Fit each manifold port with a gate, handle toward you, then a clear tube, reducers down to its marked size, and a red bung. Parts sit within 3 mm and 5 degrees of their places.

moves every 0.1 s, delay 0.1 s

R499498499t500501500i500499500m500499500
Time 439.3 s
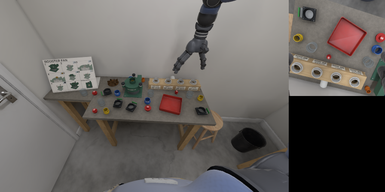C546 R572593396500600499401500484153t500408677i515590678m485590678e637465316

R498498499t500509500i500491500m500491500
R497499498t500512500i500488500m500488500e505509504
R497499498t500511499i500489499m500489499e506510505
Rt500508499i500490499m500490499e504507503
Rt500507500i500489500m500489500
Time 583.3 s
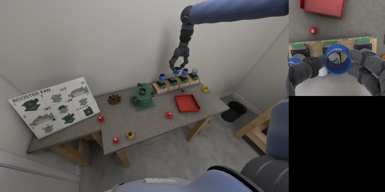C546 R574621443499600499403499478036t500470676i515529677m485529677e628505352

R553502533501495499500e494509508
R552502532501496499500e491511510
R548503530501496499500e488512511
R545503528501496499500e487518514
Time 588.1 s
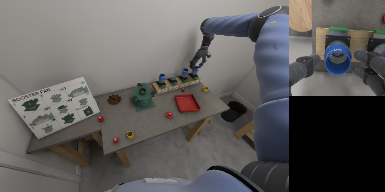C546 R625639473500600500406500465059t500459677i515540678m485540678e618527364

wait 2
R499491498
R500482497
R502477492
R507480485m500499500
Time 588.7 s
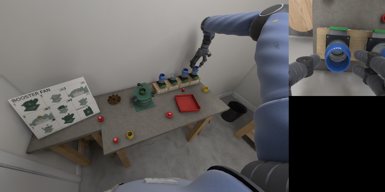C546 R625636473500600500406500465059t500459677i515540678m485540678e618526363

R514488475t500504499i500498500m500497499
R521498466t500501500i500499501m500498500
R528506458t500504499i500498500m500497499
R530512454t500499500i500500501m500500501
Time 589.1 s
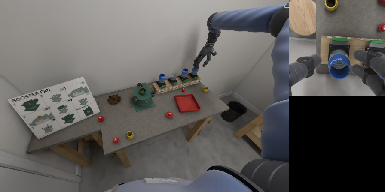C546 R631632464500600500406500465056t500461676i515539678m485539678e631520355

R527519455m500501500
R523525461m500501500e536521475
R518531469e526525483
R515534476
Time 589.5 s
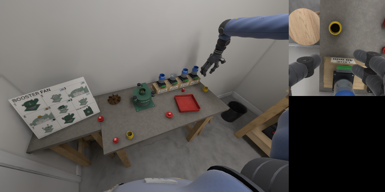C546 R642640447500600500406500465056t500460676i515539679m485539678e650524341

R509534483i500500499e512527494
R506532488e508529498
R503529492e503522501
R501525495
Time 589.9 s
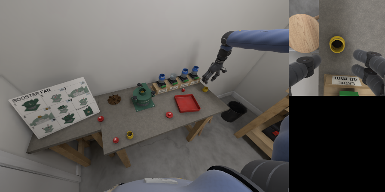C546 R647655439500600500406500465056t500460676i515539678m485539678e657534336

R500521497
R500517498
R500508499e498513504
hold
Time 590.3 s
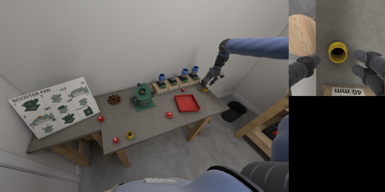C546 R648666438500600499406500465056t500460676i515539678m485539678e657539337

R499498498
hold
hold
R499501498
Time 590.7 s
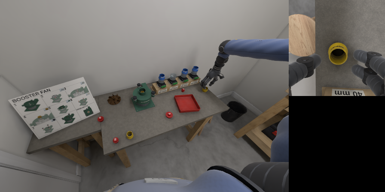C546 R647667438500600500406500465056t500460676i515539678m485539678e658540336

R499505498
R499510498
R499512498t500504500i500496500m500496500
R499510498m500495500
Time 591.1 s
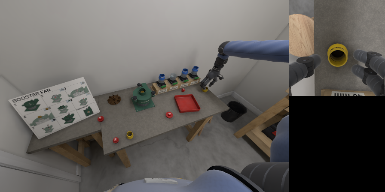C546 R647670438500600500406500465056t500460676i515539678m485539678e657542337

R499507498t500504500i500496500
R499503499t500504500i500496500m500495500
Rt500504500i500496500m500495500
Rt500504500i500496500
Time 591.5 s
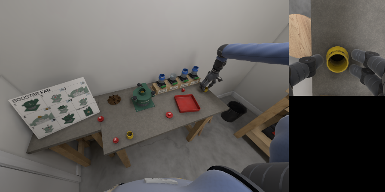C546 R647674438500600500406500465047t500465676i515535678m485534678e657544337

Ri500498500m500498500
Rt500508498i500494499m500494499
Rt500506500i500494500m500493500
Rt500510500i500489500m500490500
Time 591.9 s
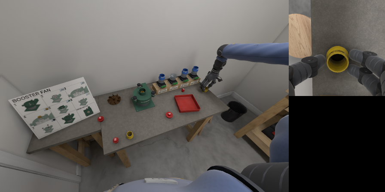C546 R647674438500600500406500465035t500471675i515529677m485528678e657544337

Rt500501500i500499500m500499500
Rt500508497i500495498m500494498
Rt500515494i500490496m500489496
Rt500516494i500488496m500488496
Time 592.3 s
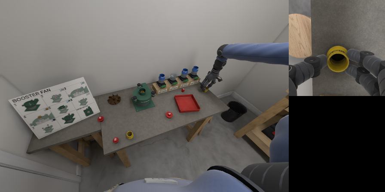C546 R647673438500600500406500465031t500473676i515527678m485526678e657544337

Rt500518494i500486496m500485495
hold
hold
R499490499
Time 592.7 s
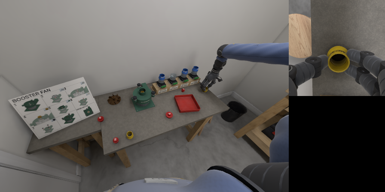C546 R647674438500600500406500465028t500475675i515526677m485525678e657544337

R499480499
R498468499
R496460500
R490450504e494480503
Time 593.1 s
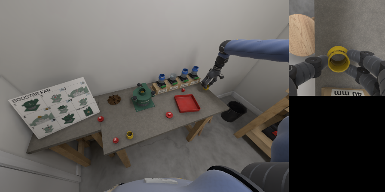C546 R647662438500600500406500465028t500475675i515526677m485525678e659539335

R483445507e489476507
R474443511e483477513
R466446515e477479519
R459454519e471481524
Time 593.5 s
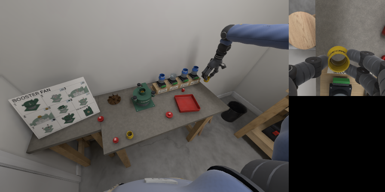C546 R637639443500600501406500465028t500475675i515526677m485525678e655528337

R455462522
R453470523
R454477522
R457482519e462486526
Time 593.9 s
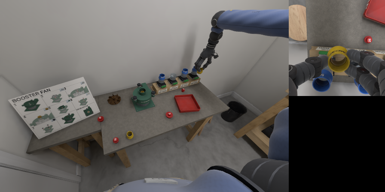C546 R621628452500600500406500465028t500475675i515526677m485525678e645523345

R460485517e462484523
R464487516e466492521
R468492514e470501520
R473497513e474504517
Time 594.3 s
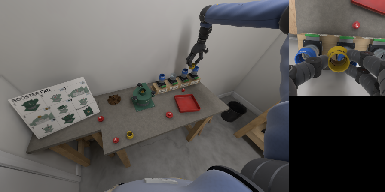C546 R606623460500600500406500465028t500475675i515526677m485525678e632517353

R477501510
R485506506
R490508503
R496506500
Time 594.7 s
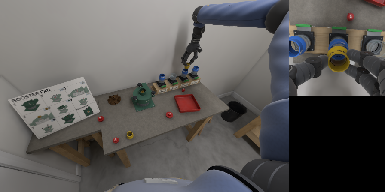C546 R598624464500600499406500465028t500475675i515526677m485525678e623517358

hold
hold
hold
R499499498
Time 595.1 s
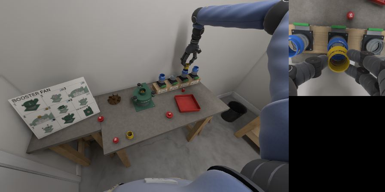C546 R597626464500600500406500465028t500475675i515526677m485525678e623519359

R499501498
R499502497
R500502497
R500502497
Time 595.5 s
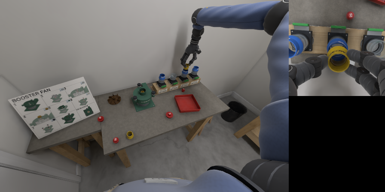C546 R597627464500600500406500465028t500475675i515526677m485525678e623519359

R500502498
R499502499
R499503499
R499503498
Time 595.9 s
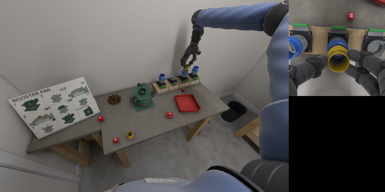C546 R597629464500600500406500465028t500475675i515526677m485525678e624520359

R499503498
R499503498
R499503498
R499503498
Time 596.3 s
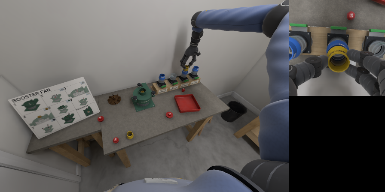C546 R597631463500600500406500465028t500475675i515526677m485525678e624521359

R499504499
R499504499
R499502498
R499501498
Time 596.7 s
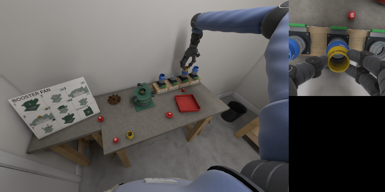C546 R597633464500600500406500465028t500475675i515526677m485525677e624522359

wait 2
R499500498t500513496i500489497m500489497
R499499498t500504499i500496499m500496499
R499498498t500499500i500501500m500501500
Rt500498500i500502500m500502500
Rt500497500i500503500m500503500
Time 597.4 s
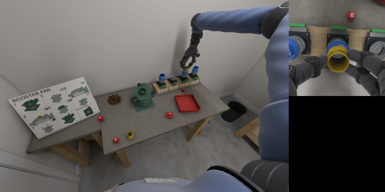C546 R597633464500600500406500465032t500473676i515528677m485526678e624523359

Rt500496500i500504500m500504500
Rt500491500i500509500m500510500
R499497499i500506500m500508500
hold
R499496499t500496500i500503500m500504500
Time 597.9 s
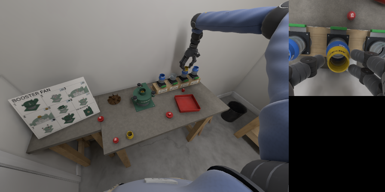C546 R597633463500600500406500465047t500465676i515535678m485534678e624522359

R499490498t500496500i500503500
R498482497
R493477492
R487476484m500501500e503488495
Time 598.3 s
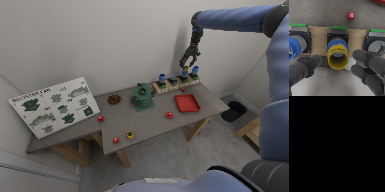C546 R597630463500600500406500465055t500461676i515538678m485538678e624521359

R477482473e509488491
R468489463e513491489
R461496455e512487488
R457498451e510488489
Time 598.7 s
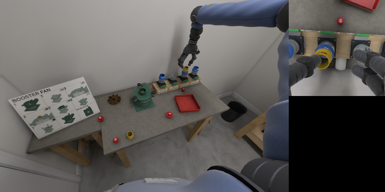C546 R588623453500600501406501465056t500460676i515538678m485538678e630515354

R455501448e510495491
R455504447e509502494
R454505448e506503497
R454506448e503504500
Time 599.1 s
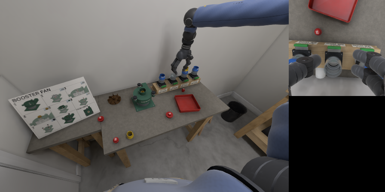C546 R570624433501600501406501465056t500460676i515538678m485538678e635511349

R455506448e500504502
R455505448e496503504
R455505447e493503506
R454506447e490503508
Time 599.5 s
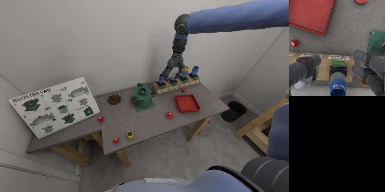C546 R552627411501600501406501465056t500460676i515538678m485538678e635511349

R454506448e487502510
R454506448e482502513
R454506448e480501514
R454507447e474502516
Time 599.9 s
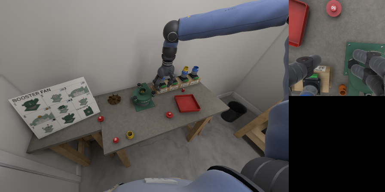C546 R533629390501600501406501465056t500460676i515538678m485538678e628510354

R454506448e471501517
R454505448e466502519
R454506447e461503520
R454507447e457504520
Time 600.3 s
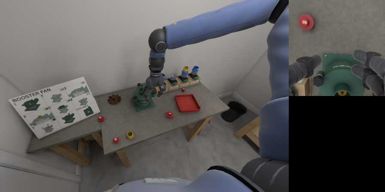C546 R515632369501600501406501465056t500460676i515538678m485538678e614509361

R454509448e452505520
R455512449e448507520
R458517452e447512519
R462521456499500501500e448516516
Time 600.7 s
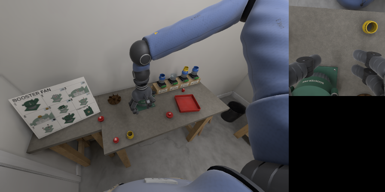C546 R494637345501600501406501465056t500460676i515538678m485538678e585511372

R468527462
R474530469
R480532477
R485532483
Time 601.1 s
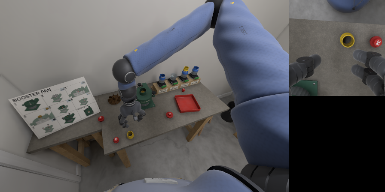C546 R482649330501600500406501465056t500460676i515538678m485538678e565521377

R490531488
R494528492e491525505
R497523496e495520503
R498518498e500516503
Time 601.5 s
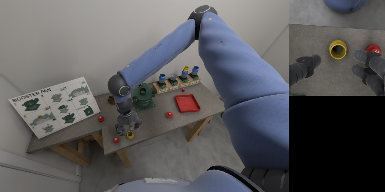C546 R478661326500600500406500465056t500460676i515538678m485538678e559530379

R499510499
hold
hold
hold
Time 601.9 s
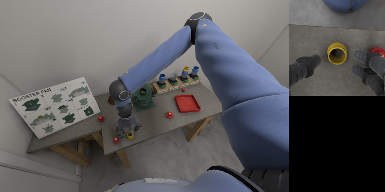C546 R478666326500600500406500465056t500460676i515538678m485538678e558534380

hold
hold
R499500500
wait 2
R500499499
hold
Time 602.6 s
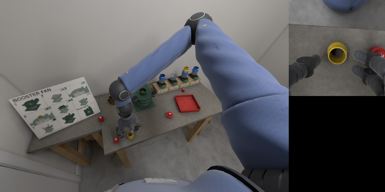C546 R478667327500600500406500465056t500460676i515538678m485538678e558534380

hold
R500502498
R501506498
R501511498
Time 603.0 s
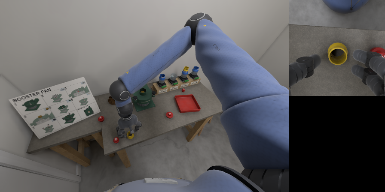C546 R479667326500600500406500465056t500460676i515538678m485538678e558535380

R500513498t500503500i500497500m500496500
R500511499t500504500i500496500m500495500
R499508499
R499504499t500504500i500496500m500496500
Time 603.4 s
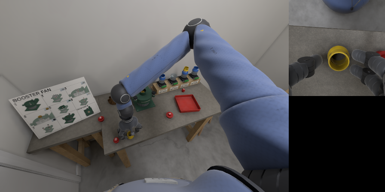C546 R479673326500600500406500465050t500463676i515535678m485535678e558539380

Rt500504500i500496500m500496500
Ri500496500
Rt500501500i500499500m500499500
Rt500507499i500495499m500494499
Rt500506501i500494501m500493501
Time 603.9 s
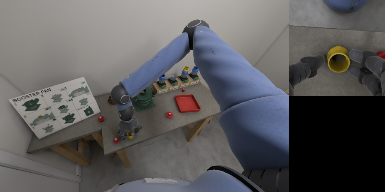C546 R479673326500600500406500465042t500467676i515531678m485531678e558541380

Rt500510501i500489501m500489501
Rt500501500i500500501m500499500
Rt500507497i500496498m500495498
Rt500514494i500491496m500490496
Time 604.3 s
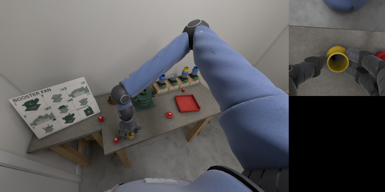C546 R479673326500600500406500465031t500472677i515526679m485525679e558540380

Rt500517493i500487495m500487495
Rt500516494
Rt500517494i500486496m500485495
hold
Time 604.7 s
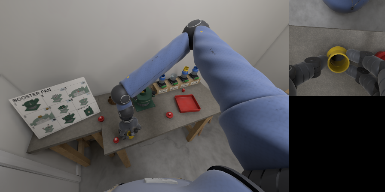C546 R479673326500600500406500465028t500475675i515525677m485525678e558541380

hold
R500490499
R500480500
R503469506e516474497
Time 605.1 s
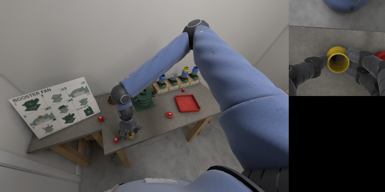C546 R479671326500600500406500465028t500474675i515525677m485525678e559538380

R507463512e525467495
R513458525e539464492
R519458537e551466489
R525462548e558471486
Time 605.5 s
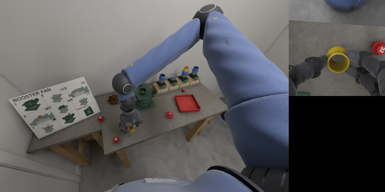C546 R482657332500600500406500465028t500474675i515525677m485525678e568526378

R528468552e557478485
R529474554e552483484
R528478556e546489485
R528480557e541491485
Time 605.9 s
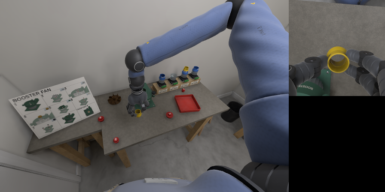C546 R493644353499600500406499465028t500474675i515525677m485525678e590516372

R529481557e536493486
R530482557e532492486
R531482557
R530481557
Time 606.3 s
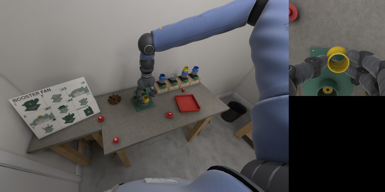C546 R506636378499600499406499465028t500474675i515525677m485525678e606512366

R530481557
R529482556e511494493
R529483555e505493495
R527483553e501495498
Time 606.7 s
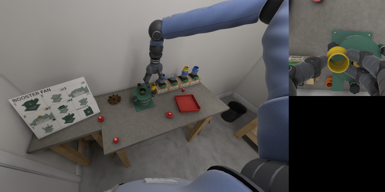C546 R519629402499600499406499465028t500474675i515525677m485525678e614509361

R526486550e498498500
R523488546e495499502
R521491541e493500503
R519493536
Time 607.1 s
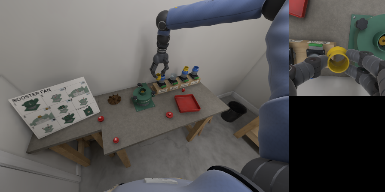C546 R531623424499600499406499465028t500474675i515525677m485525678e614507361

R517496532
R514500527
R511504523
R507508515
